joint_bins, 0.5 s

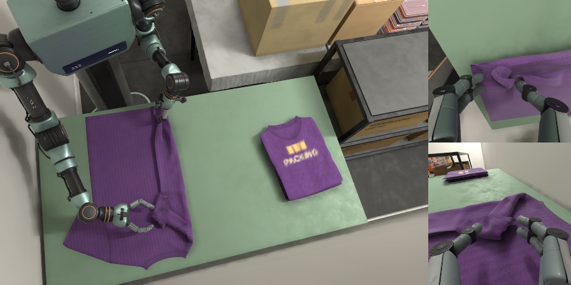R joints 25 6 54 76 -60 2, 653 -106 51, 48 79 -37, 85 -53 -2, 60, tips 0 -39 145, 12 38 147, -12 38 147. L joints -26 0 131 25 -106 161, 261 143 36, -4 -40 -91, 91 -40 14, 55, tips 0 37 145, 12 -35 147, -12 -35 146. Torso joints 751. Base. Camera 849 -43 1364, -24 23 -94, 51 85 8

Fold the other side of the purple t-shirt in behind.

126 123 148 98 121 149 109 128 130 128 128 125 128 128 126 128 120 135 141 137 135 128 111 128 128 128 128 128 128 128 128 128 128 128 128 128
